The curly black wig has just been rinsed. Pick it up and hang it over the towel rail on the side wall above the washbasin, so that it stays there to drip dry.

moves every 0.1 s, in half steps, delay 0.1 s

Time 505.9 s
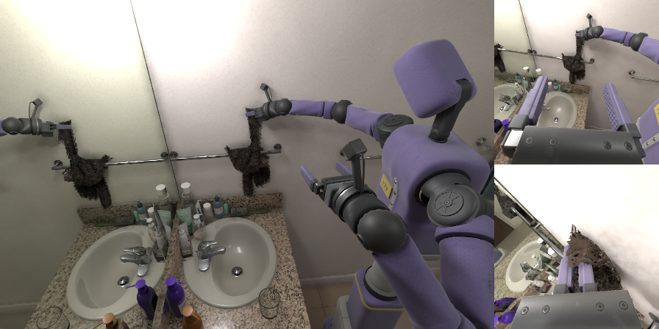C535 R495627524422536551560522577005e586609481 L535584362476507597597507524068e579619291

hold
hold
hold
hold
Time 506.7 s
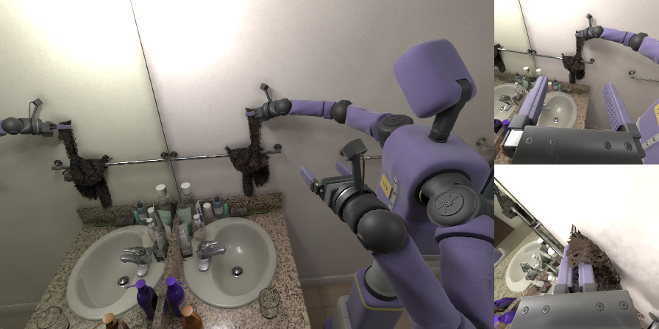C535 R495627524422536551560522577005e586609481 L535584362476507597597507524068e579619291

hold
hold
hold
hold
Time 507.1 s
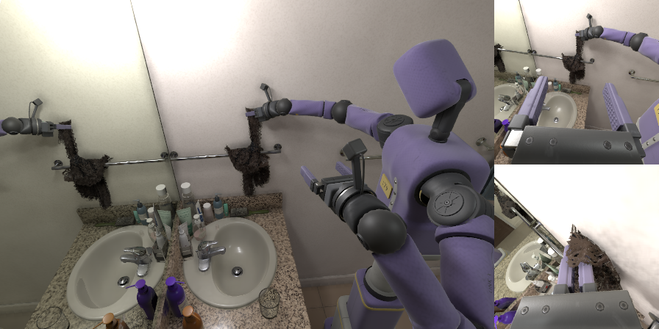C535 R495627524422536551560522577005e586609481 L535584362476507597597507524068e579619291

hold
hold
hold
hold
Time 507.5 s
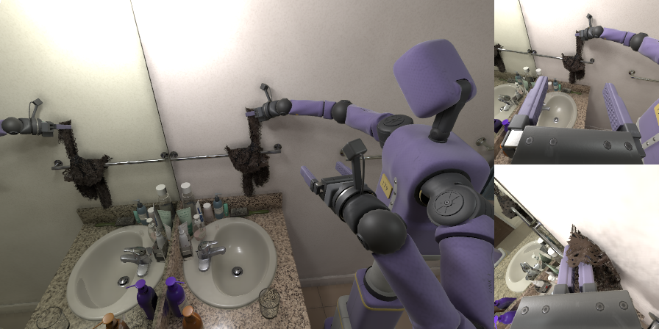C535 R495627524422536551560522577005e586609481 L535584362476507597597507524068e579619291

hold
hold
hold
hold
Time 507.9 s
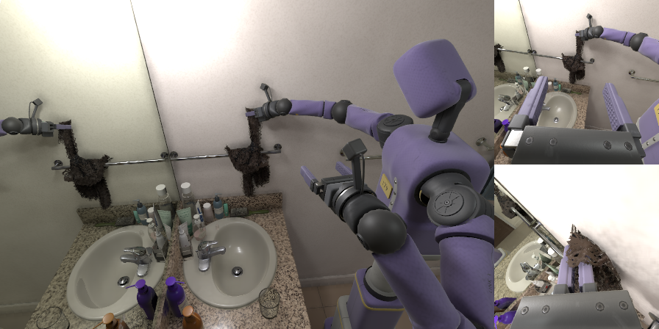C535 R495627524422536551560522577005e586609481 L535584362476507597597507524068e579619291

hold
hold
hold
hold
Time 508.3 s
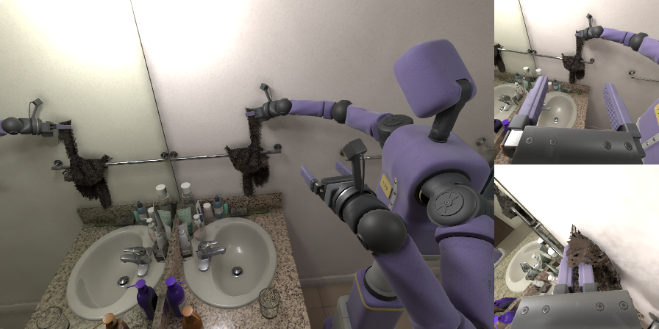C535 R495627524422536551560522577005e586609481 L535584362476507597597507524068e579619291

hold
hold
hold
hold
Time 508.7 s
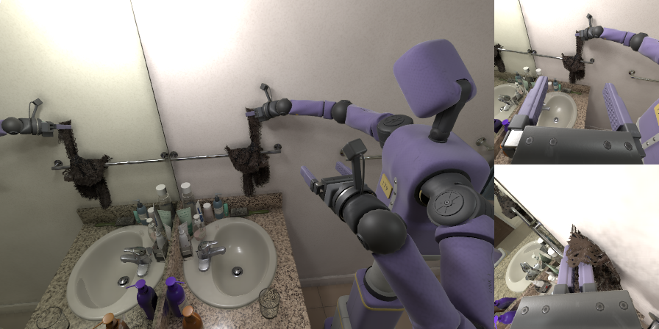C535 R495627524422536551560522577005e586609481 L535584362476507597597507524068e579619291

hold
hold
R506506498498502498500
R506512498496502498500
